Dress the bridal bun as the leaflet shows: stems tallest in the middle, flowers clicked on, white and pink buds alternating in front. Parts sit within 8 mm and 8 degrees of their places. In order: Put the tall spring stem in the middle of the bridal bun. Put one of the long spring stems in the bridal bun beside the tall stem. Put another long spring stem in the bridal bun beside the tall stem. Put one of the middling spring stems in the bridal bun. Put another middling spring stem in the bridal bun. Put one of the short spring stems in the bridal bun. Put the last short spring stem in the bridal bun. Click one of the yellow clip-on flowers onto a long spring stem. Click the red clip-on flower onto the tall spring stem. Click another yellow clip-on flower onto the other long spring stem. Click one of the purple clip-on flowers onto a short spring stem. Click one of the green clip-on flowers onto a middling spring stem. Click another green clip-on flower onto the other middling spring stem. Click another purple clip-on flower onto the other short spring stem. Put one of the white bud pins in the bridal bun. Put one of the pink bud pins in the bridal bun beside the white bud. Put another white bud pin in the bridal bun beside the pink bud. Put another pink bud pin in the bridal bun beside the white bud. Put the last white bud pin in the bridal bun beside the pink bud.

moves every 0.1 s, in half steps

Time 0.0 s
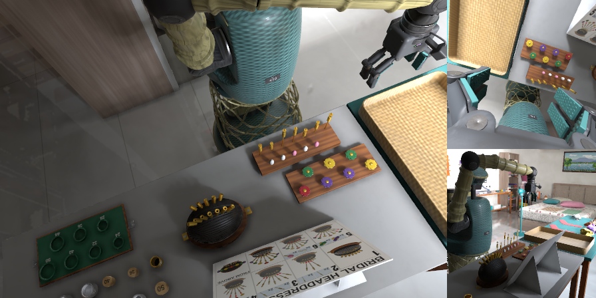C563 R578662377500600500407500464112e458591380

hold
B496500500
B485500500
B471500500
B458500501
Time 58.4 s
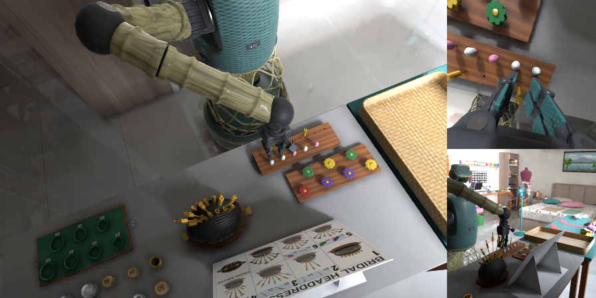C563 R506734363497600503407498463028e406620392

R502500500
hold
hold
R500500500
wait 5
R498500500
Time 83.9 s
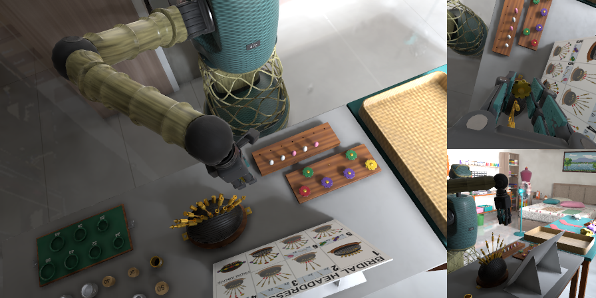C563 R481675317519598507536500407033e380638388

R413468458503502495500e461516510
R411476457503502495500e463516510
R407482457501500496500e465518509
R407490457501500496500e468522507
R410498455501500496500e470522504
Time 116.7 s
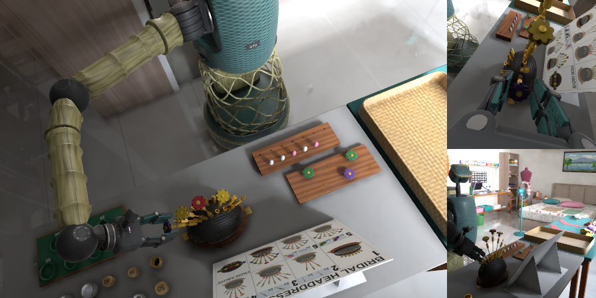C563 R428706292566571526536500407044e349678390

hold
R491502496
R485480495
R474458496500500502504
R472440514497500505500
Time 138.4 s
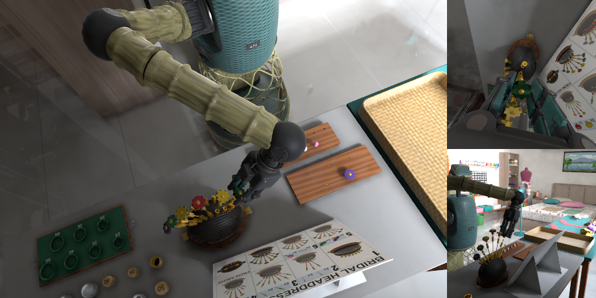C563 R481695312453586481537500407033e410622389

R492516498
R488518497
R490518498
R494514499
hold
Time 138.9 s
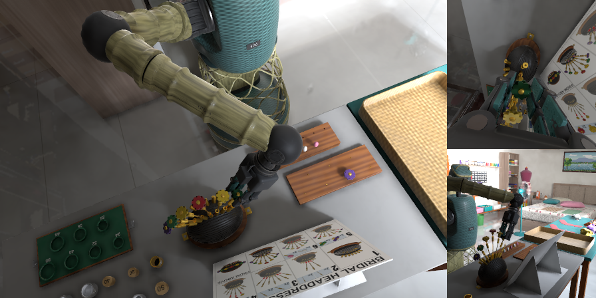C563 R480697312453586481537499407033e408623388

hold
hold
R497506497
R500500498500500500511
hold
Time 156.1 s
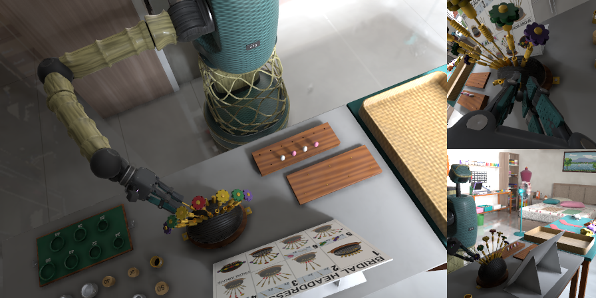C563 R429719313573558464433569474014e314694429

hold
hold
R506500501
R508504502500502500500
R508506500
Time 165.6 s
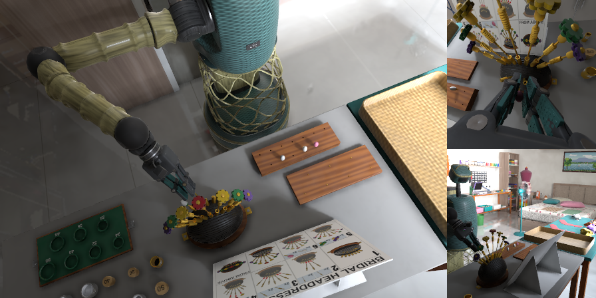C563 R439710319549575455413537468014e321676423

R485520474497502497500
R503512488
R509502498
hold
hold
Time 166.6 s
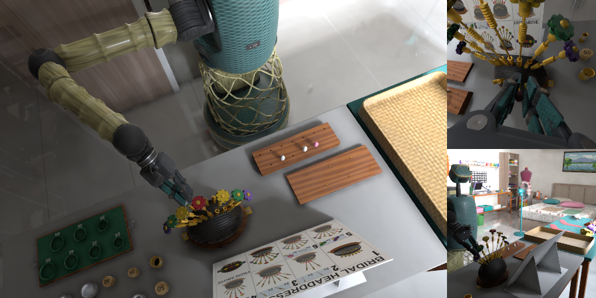C563 R438712317549574454413537468014e320678423

hold
R500500500
hold
R502500500
R504502499
R507504497
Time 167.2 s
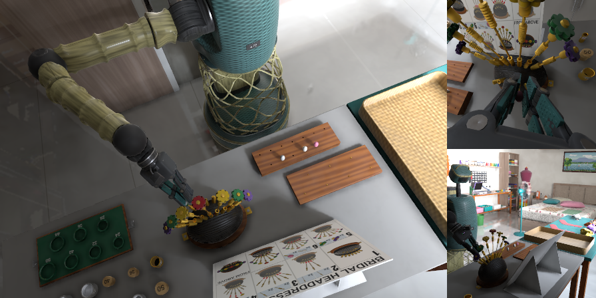C563 R438713317549574454413537468014e321678423

R509506496
R507506495
R505506497
R505506497
R507510495
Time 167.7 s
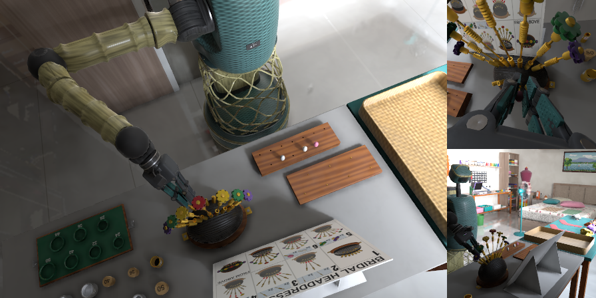C563 R439714316549574454413538468014e322676422

R506512493
R505510495
R503506497
R503508497
R503506497
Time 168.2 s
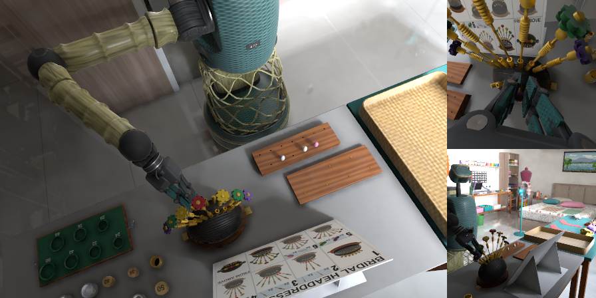C563 R441716315549574455413538468014e323675421

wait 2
R500502500
hold
R500502500500500500510
R500502500500500500507
hold
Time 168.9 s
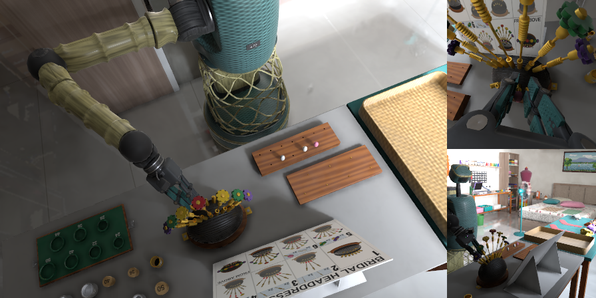C563 R441717314550574455413538468022e323675420

hold
R494488507
R482470518
R485462529500500502500
R502466535503500505500
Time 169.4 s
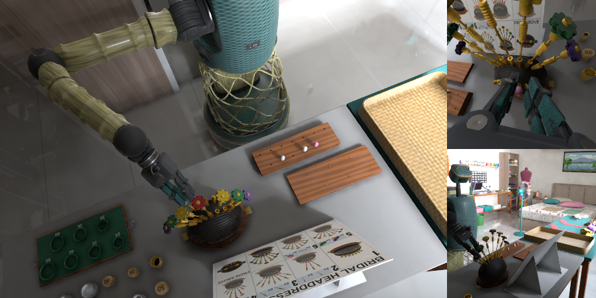C563 R438712318549574454413538468022e320677423

R534476539506498510508
R569488546511496515500
R593498552516494520500e564402455
R602504550517494522500
R602512548517494522500
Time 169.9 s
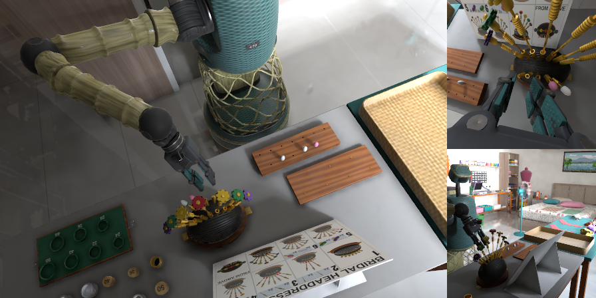C563 R453710328541584463410530468030e333657415

R599512545518496520500e600404449
R595516542518496520500e606416448
R597520540518494520500e614426448
R602520539516494520500e622434450
R598522538516494520500e624444452
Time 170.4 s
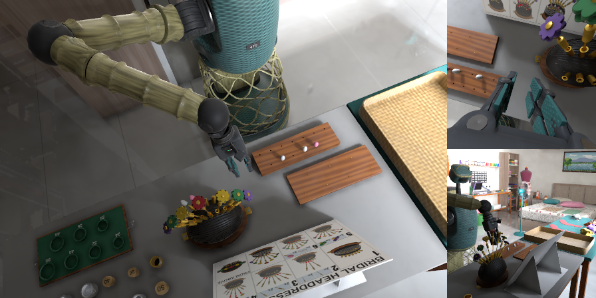C563 R483715341522596481407515468030e364634401

R598524538518494520500e630456451
R598528537518494520500e631468454
R594530536516494520500e628480459
R589534534514496518500e623490462
R572538526511496513500e599500469
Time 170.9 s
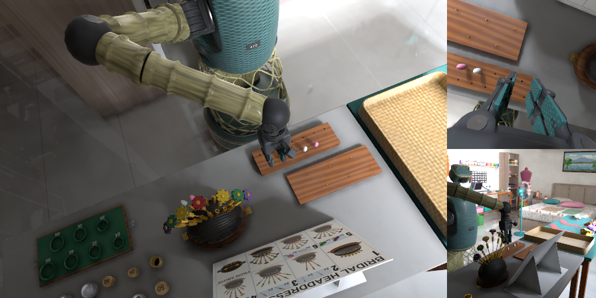C563 R509723351503600497407502464030e399626389

R544538516506498508500e563506477
R519528508
R503512503
hold
hold
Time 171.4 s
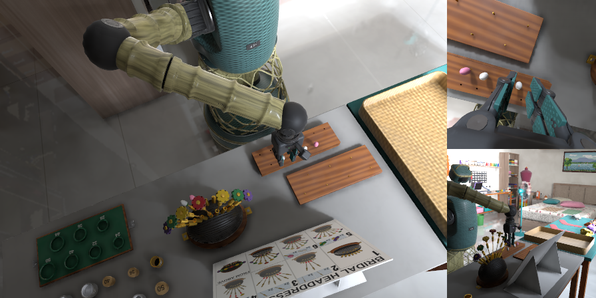C563 R515729353500600500407499463030e408627386

hold
hold
hold
R503498503
hold
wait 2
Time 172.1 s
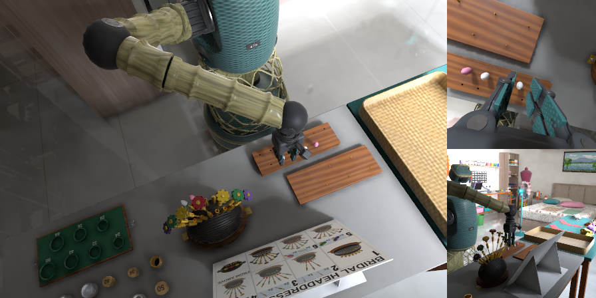C563 R515729353500600500407500463030e408626386

R500524498
R500546498
R500552500502500500500e510522484
R500544500e507520485
R500524500e504512491
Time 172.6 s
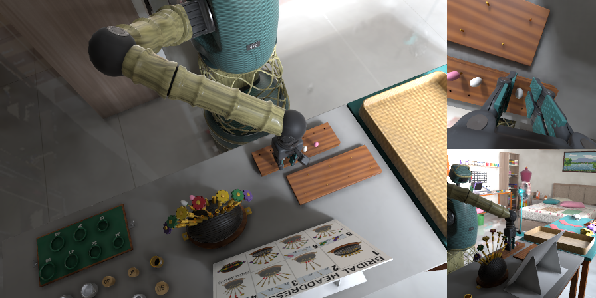C563 R515738353500600501407500463030e411630383

R502506500
hold
R500500500500500500470
hold
hold
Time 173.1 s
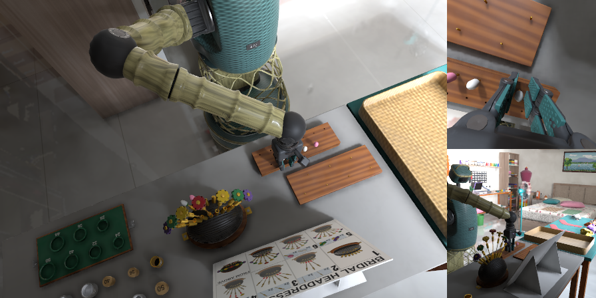C563 R515740353500600501407500463023e411631383

hold
hold
hold
R500474502
R498448502498500500500
R488436497496500499500e475478521
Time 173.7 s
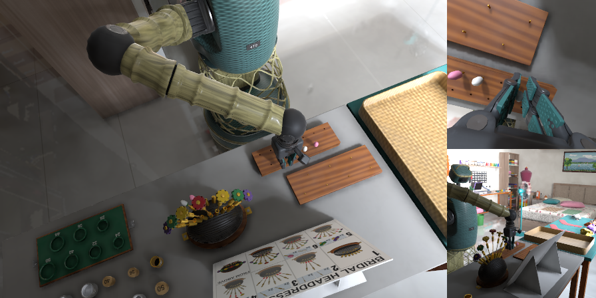C563 R515734353500600500407500463015e409628385

R472440489492500498500e458482523
R444446475485500495500e429482533
R421448468479500491500e404482544
R407452465476500490500e392490550
R406458464474502490500e391500549
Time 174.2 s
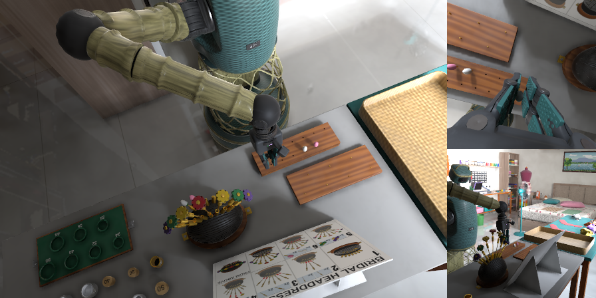C563 R499719346506599485407500463015e388624395

R406464462473502492500e392510550
R404468460475502492500e394518550
R403472458475502492500e395530548
R403472458473500492500e392540550
R401476457474500490500e394550550
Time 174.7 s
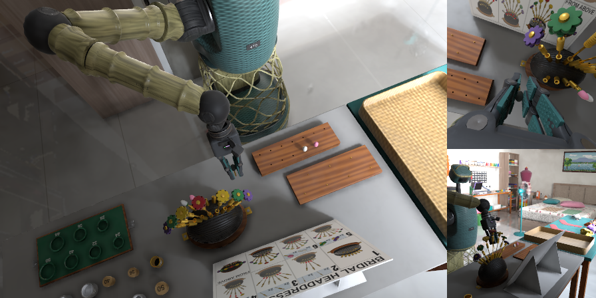C563 R472711335515591461407500464014e358631408

R403480456474502490500e399560547
R410486455477502493500e411568539
R420494453479502493500
R447506461486502497500
R478514472
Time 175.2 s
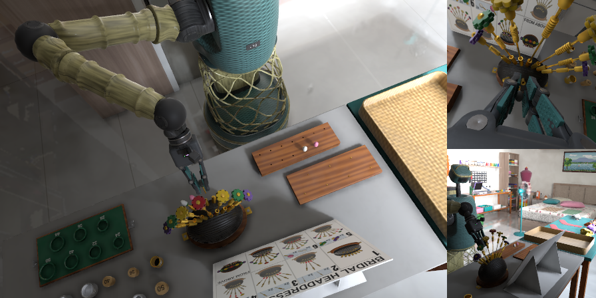C563 R451708324522581445406501465015e336647418

R497510485498500502500
hold
hold
hold
hold
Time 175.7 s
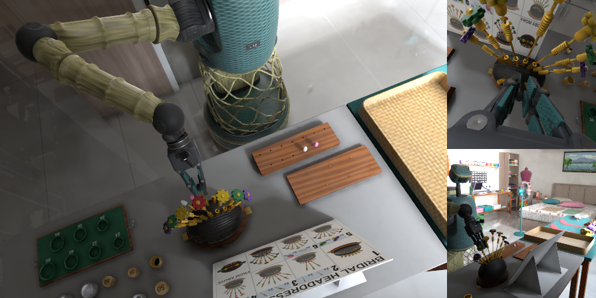C563 R449710321521580444406500465015e336648418

R502500500
R502500500
hold
R504500501
hold
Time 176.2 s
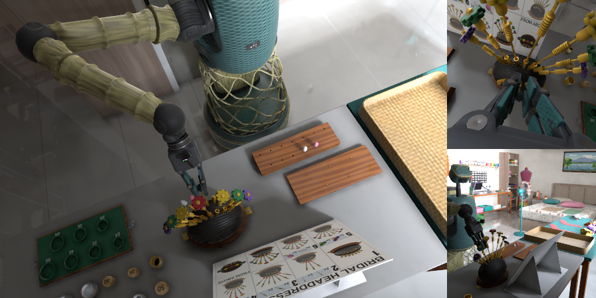C563 R450710321521580444406500465015e337648417

hold
hold
R500500500
R503504497
R505506495
R505506495
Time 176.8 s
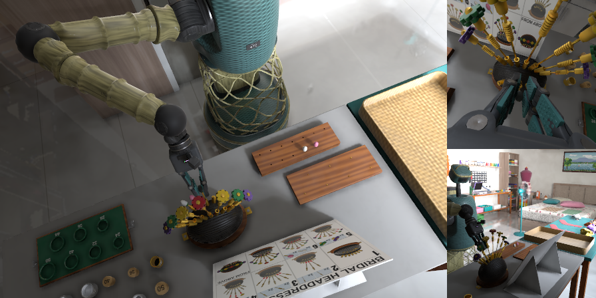C563 R450711321521580444406500465015e337647417

R503506497
R503506497498498500500
R503508495
R505508495
R505508495
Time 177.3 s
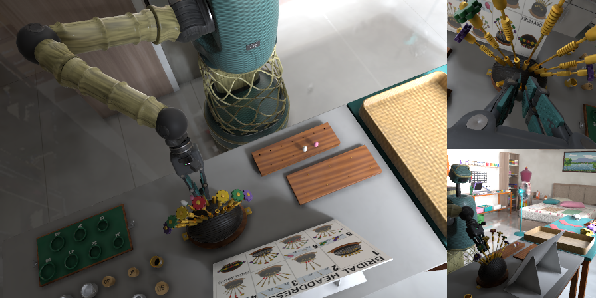C563 R451713319521580444407500464015e338647416

R505506495
R505506495
R505506495
R505504497
hold
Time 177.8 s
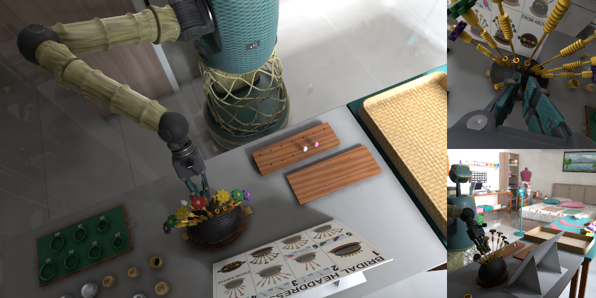C563 R451715318521580444407499464014e339647414

hold
R502500500500500498510
R502500500500500498506
R502500500500500500500
R502498500
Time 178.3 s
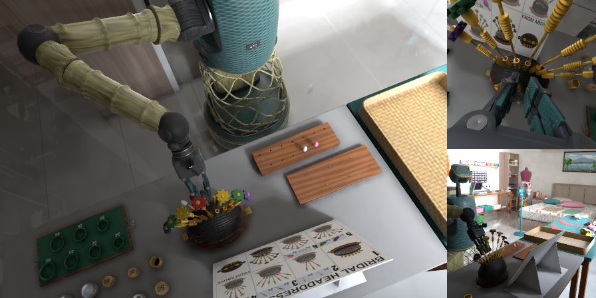C563 R451715318521580444407500464021e339647414

R500488508
R493472521e482508514
R497460532502500500500
R512460540504500501500
R539470546507500504509
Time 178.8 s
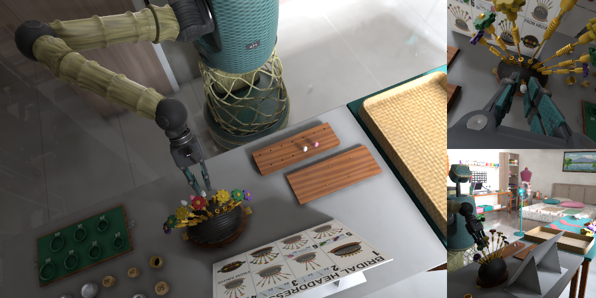C563 R453707325521581445407500464021e337646417

R569480550513500505500
R587492550517500508500e576432472
R593502550519500508500e586436466
R594506546519500506500e590440465
R593508542517498506500e592448465
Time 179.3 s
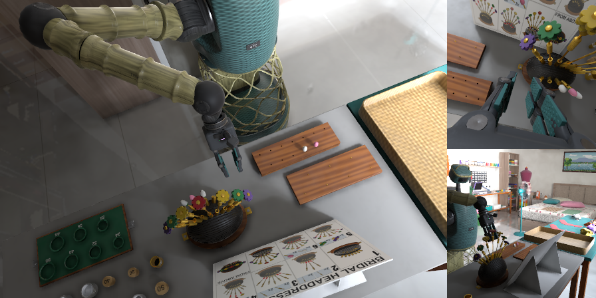C563 R476706338515590458407499465030e357629411

R595512542517498506500e594456464
R596514540517500506500e596462464
R596516540517500506500e599470463
R596518538517498506500e598478465
R596520538517498506500e600484465
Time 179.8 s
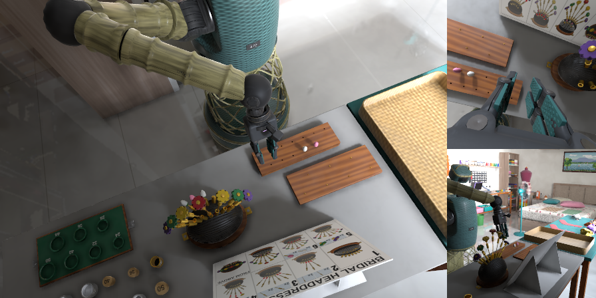C563 R499710348510595471407499464030e385619401

R594522536518500504500e598492465
R594522536518500504500e598498465
R593524535517500506500e600504467
R593526535517500506500e599510469
R595530534517498506500e599516469
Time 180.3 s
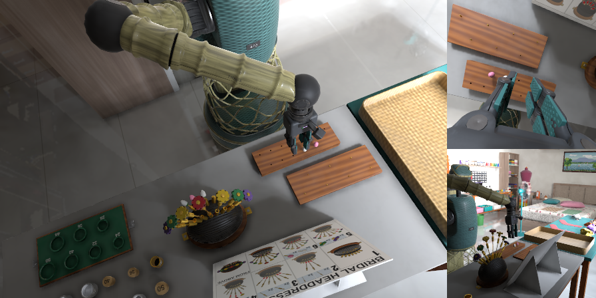C563 R527717359503599489407499464030e413618392

R589534532517498506500e597522471
R585538532518500504500e592528474
R567540523512500503500e573528477
R538538513506500501500
R517528506
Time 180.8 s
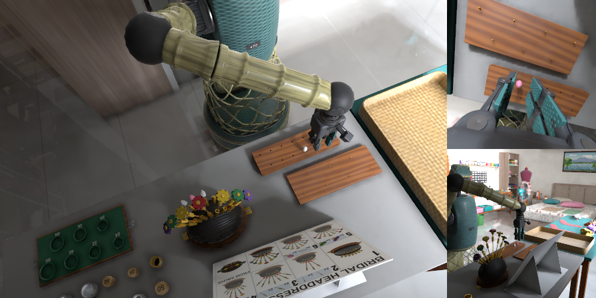C563 R544728364499600500407499464030e435624386

R505514503
hold
hold
hold
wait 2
R498498500
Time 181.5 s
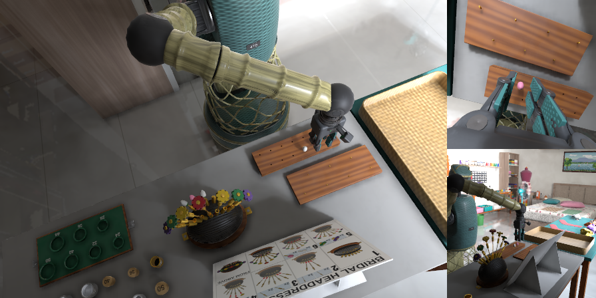C563 R545729365500600500407500463030e436625385

hold
hold
R500500502
hold
R500504500
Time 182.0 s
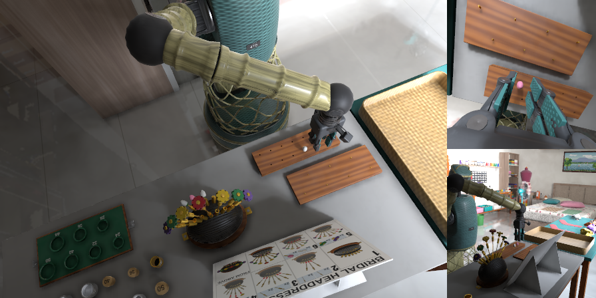C563 R544729365500600500407500463030e435625385

R500524498
R500546498e507520485
R500552498
R498544498500500498500
R500522500
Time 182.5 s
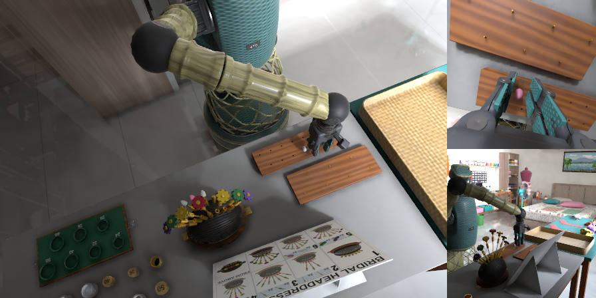C563 R544738364499600500407500464030e437629382

R500506500
hold
R500500502500500500470
hold
R500498500
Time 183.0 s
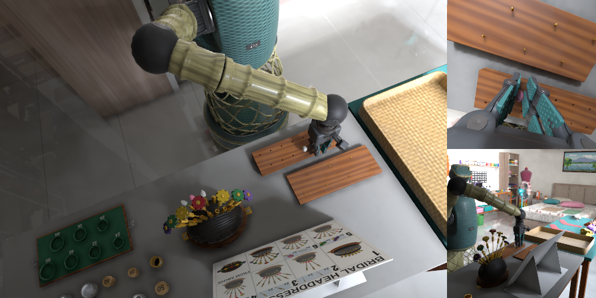C563 R544740364500600500407500463015e437629382

hold
hold
hold
R500476500
R500450500e487482511
R492430498496500501500e479472520
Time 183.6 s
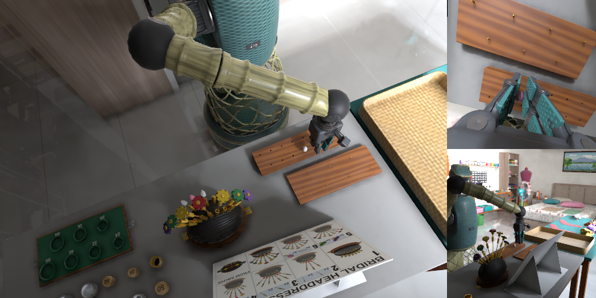C563 R544734364500600500407500463014e436627384

R481428494491498502500e473464527
R458430484485498503500e458456533
R435434477481498504500e442454538
R417444469478496505500e429458541
R411458466476496505500e427464541
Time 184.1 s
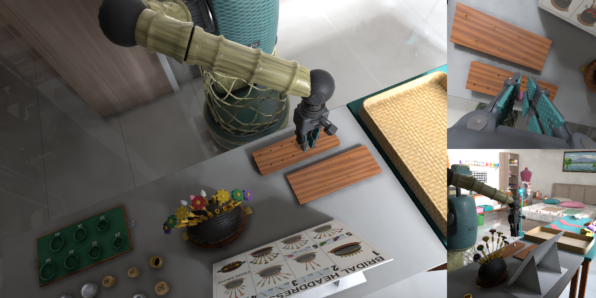C563 R528715358498599483408492461014e422616393

R408468463476496505500e426468539
R406472462476496505500e426474537
R404476462476498505500e424482536
R404482462476498505500e427488535
R404486462476498505500e427492535
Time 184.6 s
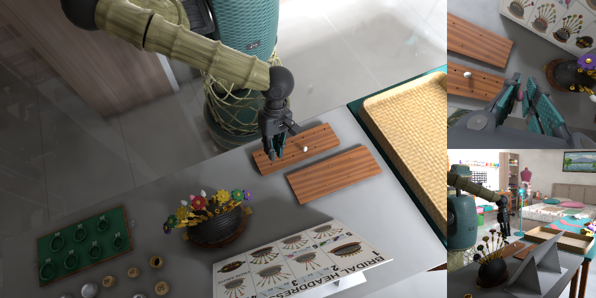C563 R503709348496592462410481462014e401610403

R404488460476496505500e427496533
R404492460476496507500e427502531
R405496458476498505500e427506531
R405498458476498505500e428512529
R405500456476498505500e428518527
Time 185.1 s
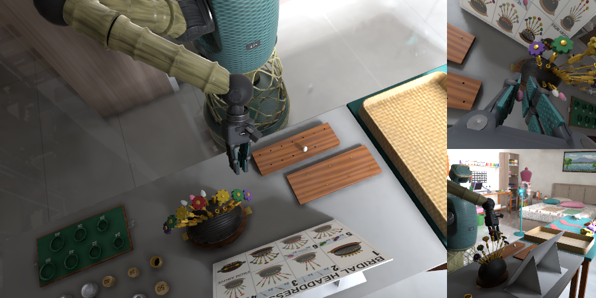C563 R476707337494582443412469464014e379612411

R410508455476498505500e432524521
R418514455480498506500e440528513
R444518459487498503500
R470520469
R489516483498500502500
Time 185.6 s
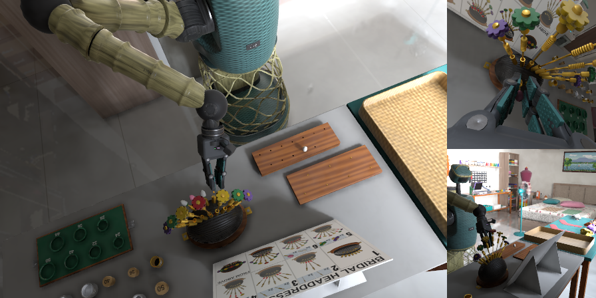C563 R461712326494574433413463467014e366619414

hold
hold
hold
hold
R500502498
R499506496
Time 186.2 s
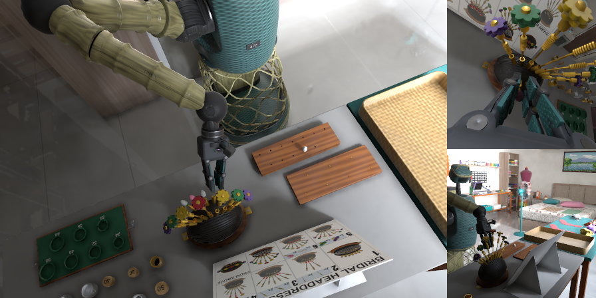C563 R460712326494574433413463467014e366619413

R499508494
R499506494500498500500
R501506496
R499506496
R499508494
